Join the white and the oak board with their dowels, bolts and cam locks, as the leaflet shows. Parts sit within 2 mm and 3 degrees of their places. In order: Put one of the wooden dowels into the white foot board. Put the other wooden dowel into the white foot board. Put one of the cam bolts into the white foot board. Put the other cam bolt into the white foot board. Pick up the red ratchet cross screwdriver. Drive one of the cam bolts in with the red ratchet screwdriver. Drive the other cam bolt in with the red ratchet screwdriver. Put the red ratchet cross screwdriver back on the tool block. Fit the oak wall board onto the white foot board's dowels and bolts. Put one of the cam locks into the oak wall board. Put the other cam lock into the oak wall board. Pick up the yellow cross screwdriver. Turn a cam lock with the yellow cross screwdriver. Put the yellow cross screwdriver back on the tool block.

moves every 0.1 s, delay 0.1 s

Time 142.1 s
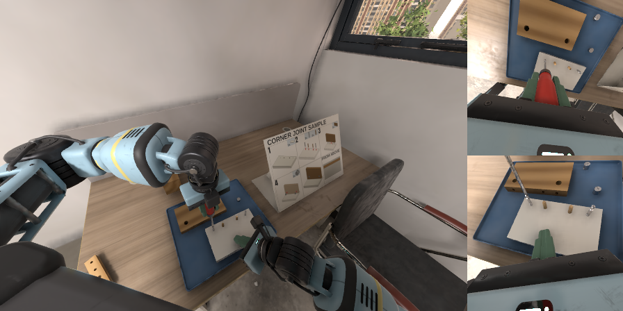C541 R503636305442567545560499580000e599610238 L484605310500600501579500562027e406556310

L499508501500466499500
hold
L500508501500498500500
hold
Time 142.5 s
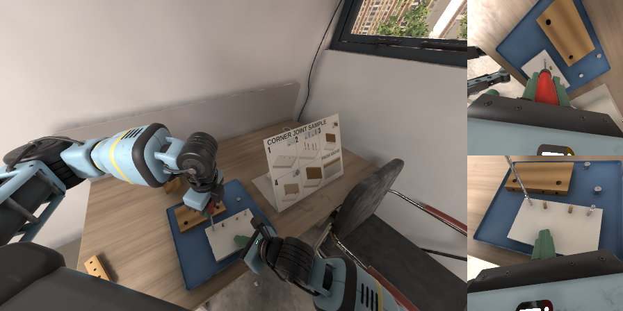C541 R503636305441567545560499580000e599610238 L483605310500600501538499592027e406556310

hold
L500508501499524501500
L500508501499548501500
L499508501499556501500
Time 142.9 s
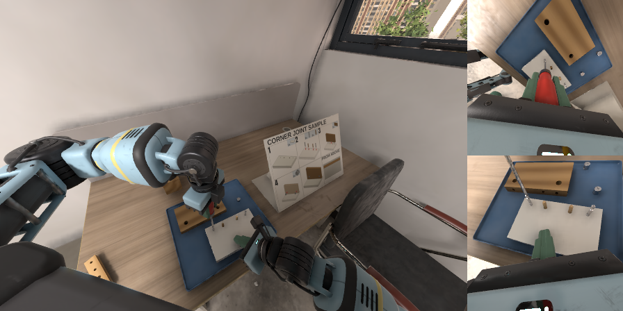C541 R503636305442567545560499580000e599610238 L484605310500600500551500586027e407556310

L499508501499559501500e498498500
L499508501500559501500e499497500
L499508501500559501500e500497500
L500508501499558501500
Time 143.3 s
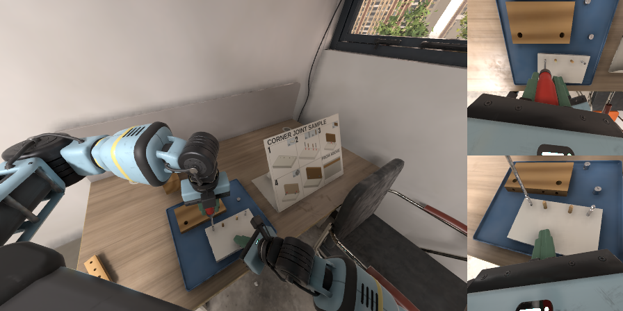C541 R503636305441567545560499580000e599610238 L483605310499600500598501517027e407554311

L500508501499559501500
L499508501500558501500
L499508501500558501500
L500508501499559501500e499498500
